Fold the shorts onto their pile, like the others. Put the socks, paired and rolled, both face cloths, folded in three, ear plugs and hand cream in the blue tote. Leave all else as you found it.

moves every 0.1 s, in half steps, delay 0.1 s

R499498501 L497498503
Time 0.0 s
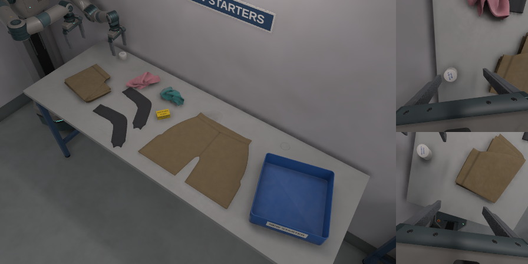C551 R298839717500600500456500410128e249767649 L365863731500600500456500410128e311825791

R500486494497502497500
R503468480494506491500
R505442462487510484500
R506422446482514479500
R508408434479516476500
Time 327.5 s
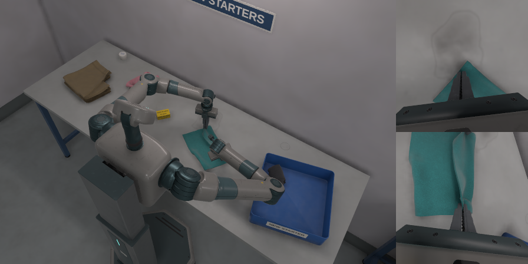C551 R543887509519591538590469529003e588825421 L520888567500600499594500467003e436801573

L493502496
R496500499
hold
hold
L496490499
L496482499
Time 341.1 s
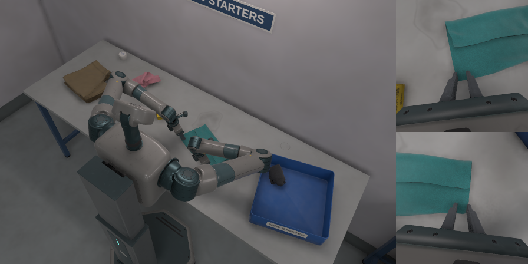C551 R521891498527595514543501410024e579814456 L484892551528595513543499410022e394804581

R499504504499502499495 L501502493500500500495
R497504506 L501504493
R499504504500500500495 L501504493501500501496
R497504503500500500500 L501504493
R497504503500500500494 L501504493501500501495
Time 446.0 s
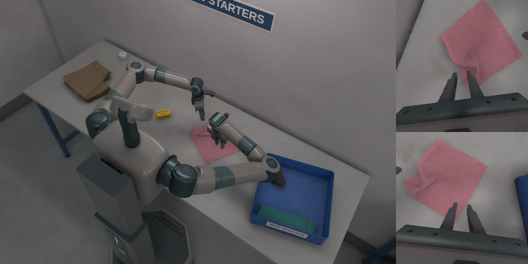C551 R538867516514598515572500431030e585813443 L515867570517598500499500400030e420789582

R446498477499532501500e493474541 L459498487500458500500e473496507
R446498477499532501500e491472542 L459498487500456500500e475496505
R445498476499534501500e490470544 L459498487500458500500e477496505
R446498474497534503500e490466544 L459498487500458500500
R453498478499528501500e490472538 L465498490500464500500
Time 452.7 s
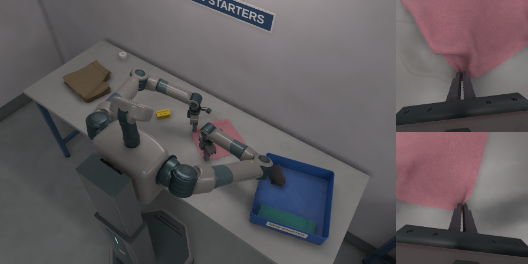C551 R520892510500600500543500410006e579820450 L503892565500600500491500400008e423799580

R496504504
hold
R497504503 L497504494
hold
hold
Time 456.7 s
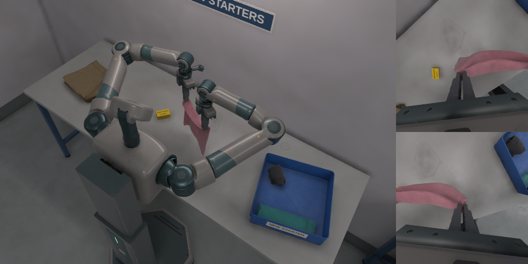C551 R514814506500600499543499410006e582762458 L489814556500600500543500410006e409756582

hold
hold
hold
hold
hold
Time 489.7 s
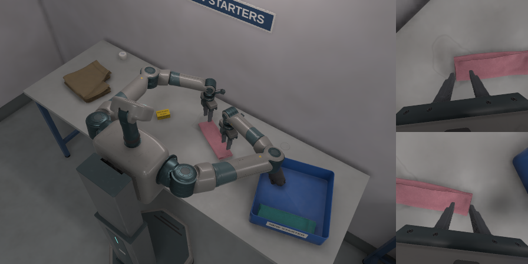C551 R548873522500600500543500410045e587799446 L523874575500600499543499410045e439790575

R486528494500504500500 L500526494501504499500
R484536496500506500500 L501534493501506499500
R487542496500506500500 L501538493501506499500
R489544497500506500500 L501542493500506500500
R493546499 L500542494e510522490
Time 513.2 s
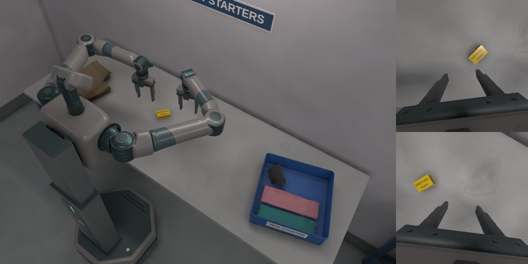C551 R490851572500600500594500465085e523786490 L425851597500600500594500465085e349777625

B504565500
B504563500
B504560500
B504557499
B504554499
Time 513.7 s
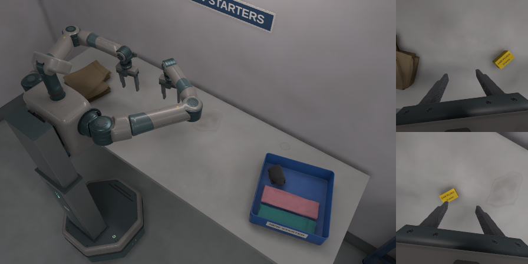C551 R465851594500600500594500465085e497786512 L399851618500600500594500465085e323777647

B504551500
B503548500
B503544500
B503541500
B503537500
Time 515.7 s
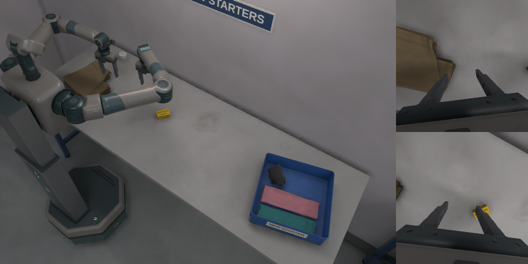C551 R430851623500600500594500465085e459786543 L364851648500600500594500465085e285777679

L499498501
R500498494500506500500 L491498520503502500500
R501498493500512500500 L484498544506504497500
R504500487500522500500 L477498573510506496500
R507500484500526500500 L472500595511506494500
R510502482500532500500 L471500607513508493500
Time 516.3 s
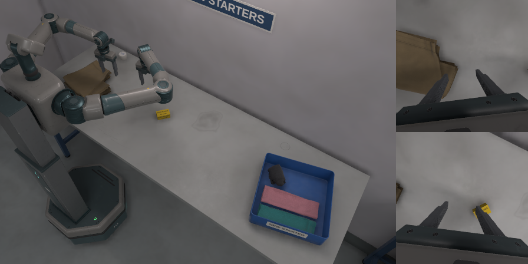C551 R430851623500600500592500460085e460786542 L363851654501600502593500463085e281777680

R513504479500532500500 L471500613514508494500
R513506476500534500500 L472500614516508493500
R516508473500534500500 L476500616516508493500e450500504
R519508470500534500500 L481500617516508493500e456498501
R521510470500534500500 L484500617516508493500e467500501
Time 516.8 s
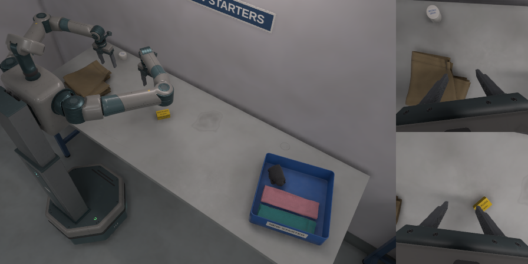C551 R433852619500600500580500440085e461787538 L357851677506599511591499458085e269777681

R523512469500534500500 L489502617518508493500e473508501
R524510468499536501500 L492502617518510493500e477506500
R524514465500536500500 L498508615517510492500
R527520462500536500500 L499516616517510492500
R531524461500536500500 L503522615516510490500
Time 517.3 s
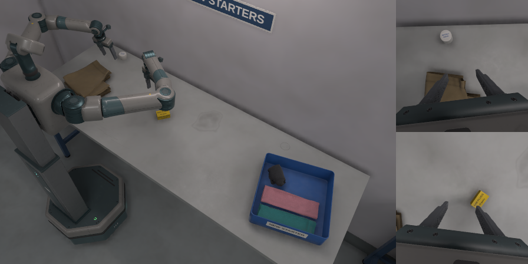C551 R438855612500600500563500422085e463789531 L355852701512597521588500452085e263778681

R534530458500536500500 L506532612516510490500
R536534456500536500500 L509540606516510490500
R537536455500534500500 L512546603516510490500e513534499
R540540455500534500500 L515550601516510490500e524536499
R539540454500532500500 L518550598514510492500
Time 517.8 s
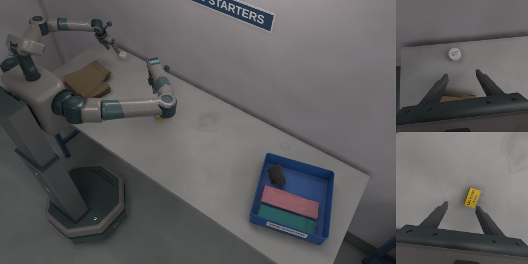C551 R445861605500600500541500409085e465792521 L357859723519594529584500446085e262783681

R534534461500526500500 L516544582513508493500
R526528469500520500500 L512534561510506493500
R516516482 L510520535507504496500
R507506490500506500500
hold
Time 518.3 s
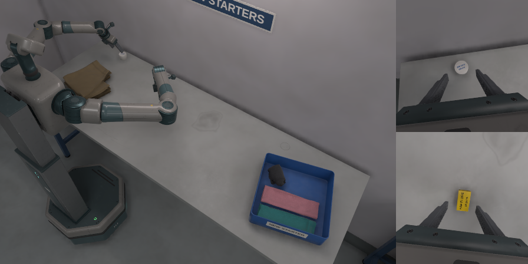C551 R451868597500600500525500403085e466794513 L360868739525590535581500441085e266790681

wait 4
L500498497
hold
hold
R497508497500500500497 L501508501
R496520496500498500493 L503520506500500500497
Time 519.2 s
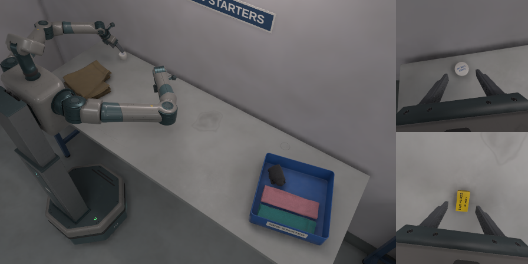C551 R452868597500600500524500403085e466794513 L360868740526590535581500441085e267790681

R496534493 L506534511
R496542493500496500496 L508544514501500499497
R496548493 L508550517
R497552494500496500500 L510552518501500499500
R497554494 L510552518
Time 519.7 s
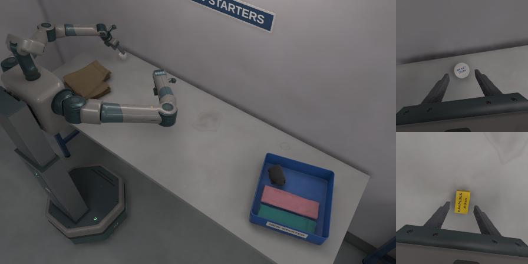C551 R451875596500600500525500403074e465797512 L362875742526590536581500441079e270794680

R497554497 L511552517e543534489
R497556497500498497500 L510552516e547530490
R499554499500498497497 L511550514
R499548499 L508540514
R499534499 L507530510
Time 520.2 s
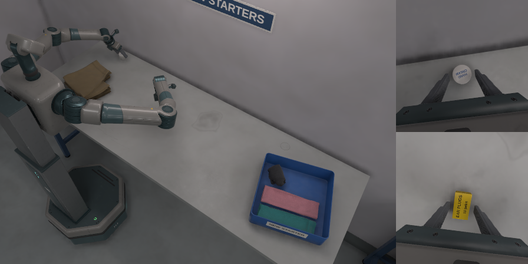C551 R451886596500600499527499404071e464803513 L364886746526590535581500441079e277800678

R499520499 L503516506500500500500
L500506500
hold
hold
hold
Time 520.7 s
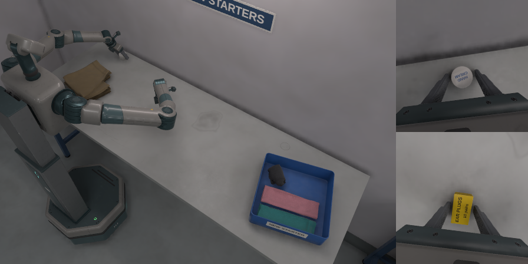C551 R451891596501600500527499404071e464805514 L365890748526590535580500441079e281803677

hold
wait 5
R499498499500500500496 L499496499500500500496
hold
R499498499500500500496 L499496499500500500496
hold
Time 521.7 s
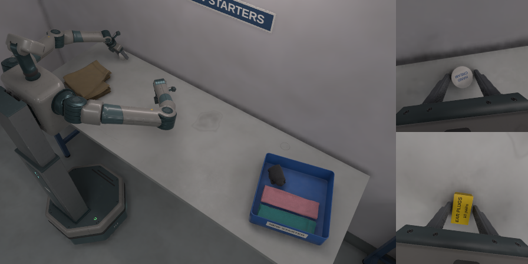C551 R451891596500600500527499404062e464805514 L365890748526590535580500441070e281803677

R499498499500500500496 L497498497500500500496
hold
R499498499500500500496 L497498497501500499496
hold
R499498499500500500496 L497498497500500500496
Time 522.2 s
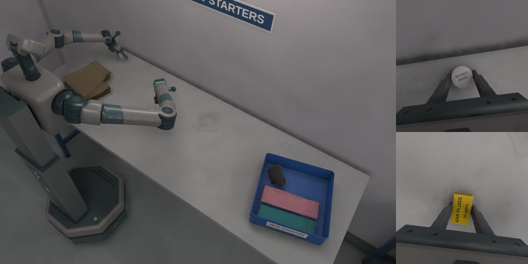C551 R451891596500600499527499404055e464805514 L365890748526590535580500441063e281803677

hold
R499498499500500500496 L499498499500500500496
hold
R499498499500500500496 L499496499500500500496
hold
R499498499500500500496 L499496499500500500496
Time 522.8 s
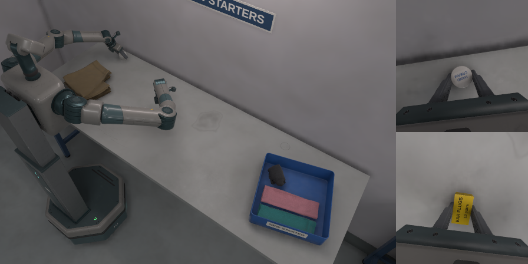C551 R451891596500600499527499404049e464805514 L365890748526590535580500441057e281803677

R499498499500500500505 L499496499500500500505
hold
hold
L497498497
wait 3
R499478499 L497478497
R499458499 L497456494
R499430501503500500500e509462497 L497426494501500499500
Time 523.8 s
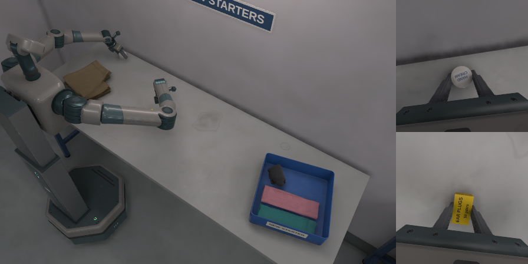C551 R451890596500600499527499404049e464805514 L365890748526590535580500441057e281803677

R499412504e508458500 L496408487
R500402511501490501500e508452509 L495400477500496500500
R498404524500478500500e504460527 L495402466500494500500
R495412541500470500500 L495410449500492500500
R492420555500466500500 L493420436500492500500
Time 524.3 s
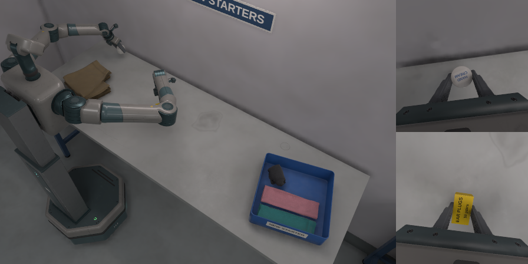C551 R451873598500600501534501406049e465797513 L365872744526590536582500442057e274794680

R490428566500466500500 L495428424500492500500
R487436572500466500500 L495438415499492501500e479460504
R484444578499466499500 L496446408497492500500e480464503
R484454578500466497500 L499456405497490500500
R481466578501464499500 L502468400497490500500
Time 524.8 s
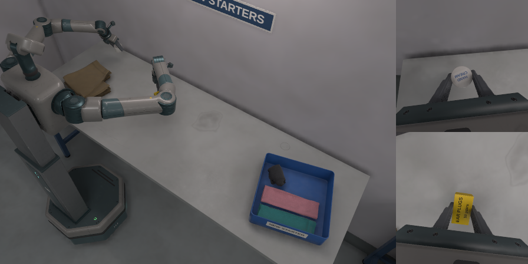C551 R449860612500600500555500417049e464791526 L364858729524589538585500447057e267785681

R480476573501462499500 L505478397500488500500
R478482569501462499500 L509484395500488500500
R477486565501462499500 L514488394500488500500
R475488563501464499500 L516490397499488501500e533492499
R475490561500464500500 L519492397499488501500e545492498
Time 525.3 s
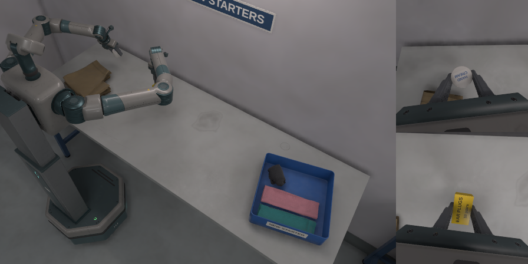C551 R445856627500600500575500434049e460788541 L366855708521589540589500454057e267782681

R476492558500464500500 L522492397499488501500
R474494554500466500500 L523492396500488500500
R473494552501466499500 L525494397500490500500
R473494549501468499500 L525496400500490500500
R476494541501474499500 L522496417500492500500
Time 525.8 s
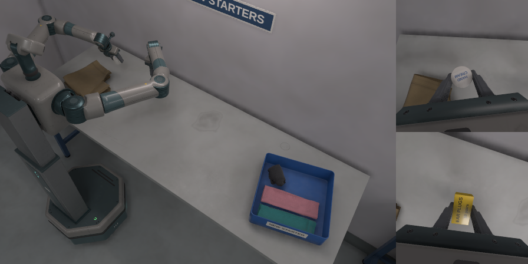C551 R440855639500600500589500454049e454787553 L371854688517590541592500462057e276781681

R481496530501480499500 L517498435500494500500
L510498459
R493498507 Le517496497
hold
R497498500500498500500
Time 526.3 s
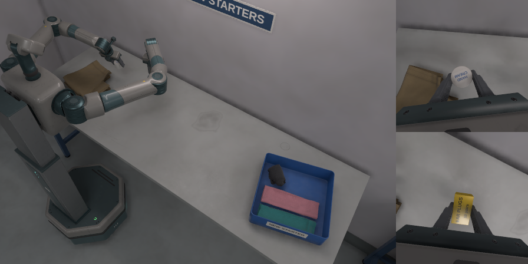C551 R438855644501600500593500464049e451787559 L374854678516590542594500465057e284782679

R499496499
hold
hold
B500499500
B500496500
B500492500
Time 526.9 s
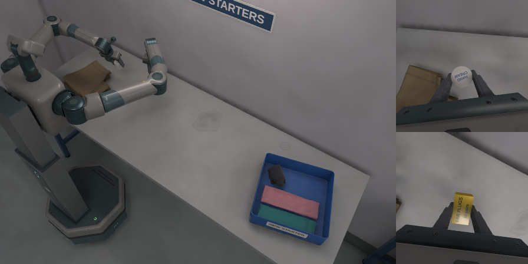C551 R438854644500600500594500465049e451788559 L374853677516590542594500465057e284781679

B499488500
B499483500
B499479500
R500498494501500501500 B499475500
R500498497 B498471499
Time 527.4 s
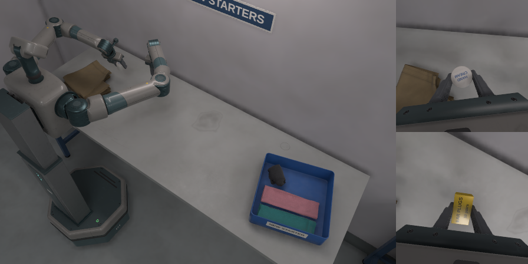C551 R443854640501600500594499465049e457788555 L379854673516590542594500465057e290781675

B498466499
B498463500
B498459500
B497455500
B497452500
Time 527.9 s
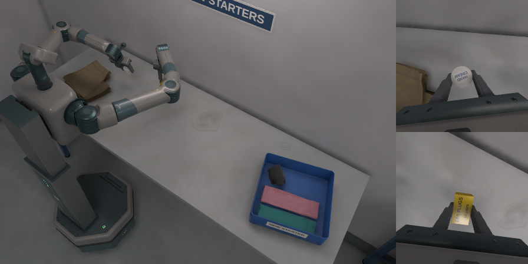C551 R457854628500600501594500465049e471788543 L393854662516590542594500465057e304781663

B497449499
B497445499
B497442500
R501498496 B497439500
B497437499
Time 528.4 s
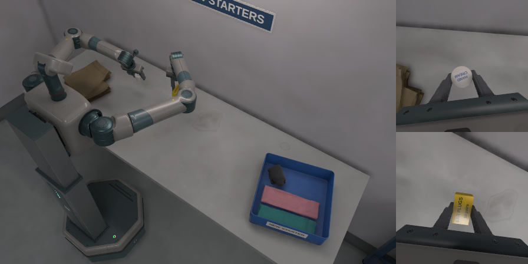C551 R479854610500600501594500465049e492788525 L415854644516590542594500465057e326781646

B496434499
B496432499
B496430500
B496428500
B496426499
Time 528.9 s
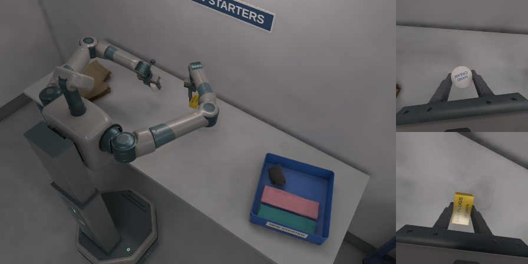C551 R506854587500600501594500465049e519788502 L442853621516590542593500465057e353781623

B496425499
B496424499
B496423499
B496422499
B496422500
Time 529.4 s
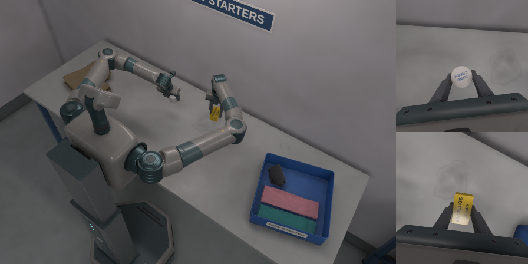C551 R537854562500600501593500464049e550788477 L473854596516590542593500464057e384781598

B495422500
B495422499
B496422499
B496422499
B496423500
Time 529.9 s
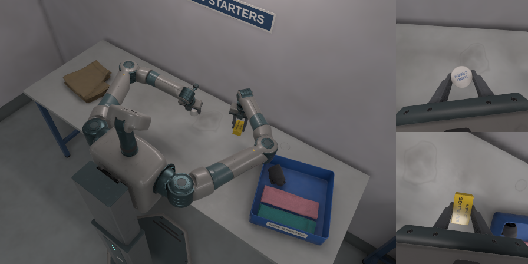C551 R569854535500600501593500464049e582788450 L505853569516590542593500464057e416781572

B496424500
B496426499
B496427499
B496429499
B496430500
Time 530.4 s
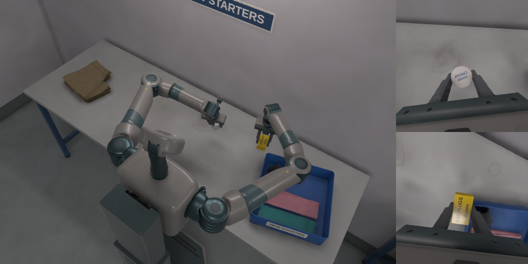C551 R600854509500600501593500464049e612788424 L536854543516590542593500464057e447781546

B496433499
B496435499
B497438499
B497440500
B497443500
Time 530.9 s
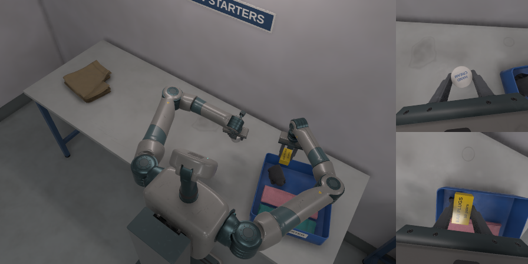C551 R627854486500600501593500464049e639788401 L564853520516590542593500464057e474781524

B497446500
B497450500
B497453499
B498457499
B498460500
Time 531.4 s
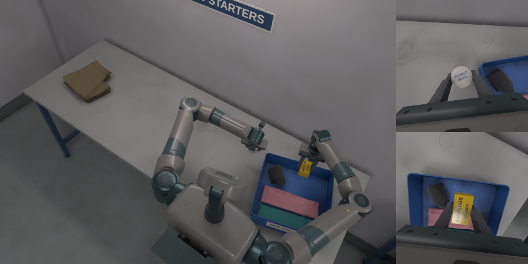C551 R649854468500600501593500464049e661788383 L585853502516590542593500464057e496781506

B498464500
B498468500
B499472500
B499476500
B499480500
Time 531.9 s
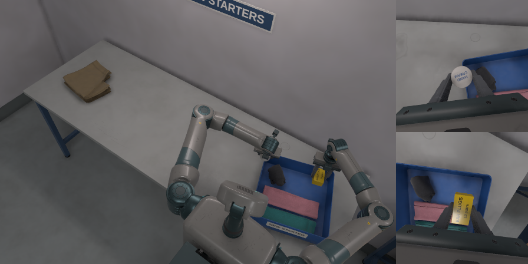C551 R663854456500600501593500464049e675788371 L599853490516590542593500464057e510781494

B499485500
B499489500
B499493499
hold
hold
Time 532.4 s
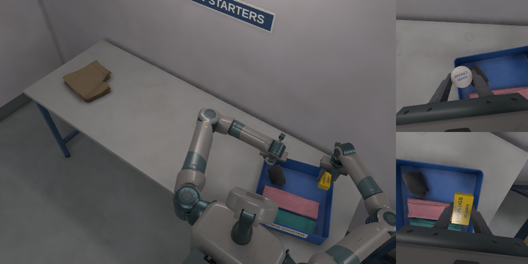C551 R669854451500600501593500464049e681788366 L605853485516590541593500463057e516781489

hold
R497504511
R498514524
R497526540500498500500
R498536549
